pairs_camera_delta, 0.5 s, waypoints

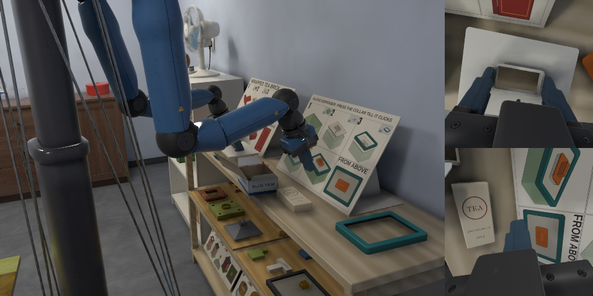R 254 53 1145, 39 78 49, 79 -56 25, 0. L 53 -15 1546, 41 83 39, 30 28 -91, 71. Base. Camera 520, -4 -95 -30

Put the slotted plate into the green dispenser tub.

R: position x=+0 y=+0 z=+0 grip=+1 | L: position x=-29 y=-89 z=+51 rotation rx=+0.1 ry=-0.7 rz=-0.2 grip=-10
